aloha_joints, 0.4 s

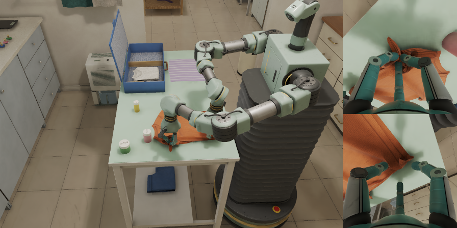R joints 88 -6 -100 97 -122 96 138, 371 129 894, 0 0 -100, -44 90 0, 59, tips 0 -38 147, 33 19 147, -33 19 147. L joints 81 25 -92 76 -128 99 18, 582 156 861, 1 1 -100, 100 -4 0, 3, tips 0 9 145, 11 -4 145, -4 -6 142. Torso joints 376. Base. Camera 602 1083 1855, -2 -75 -66, -100 3 -1
[1.409, 0.437, -1.607, 1.318, -2.234, 1.727, 0.323, 0.02, 0.000, 0.009, 0.145, 0.011, -0.004, 0.145, -0.004, -0.006, 0.142, 1.540, -0.105, -1.754, 1.690, -2.131, 1.672, 2.413, 0.42, 0.000, -0.038, 0.147, 0.033, 0.019, 0.147, -0.033, 0.019, 0.147, 0.376, 0.000, 0.000, 0.000]

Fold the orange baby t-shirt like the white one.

[1.409, 0.412, -1.600, 1.314, -2.226, 1.724, 0.329, 0.21, 0.000, -0.018, 0.126, -0.023, 0.014, 0.115, 0.021, 0.013, 0.117, 1.540, -0.099, -1.753, 1.696, -2.132, 1.671, 2.415, 0.42, 0.000, -0.038, 0.146, 0.033, 0.019, 0.147, -0.033, 0.019, 0.147, 0.376, 0.000, 0.000, 0.000]
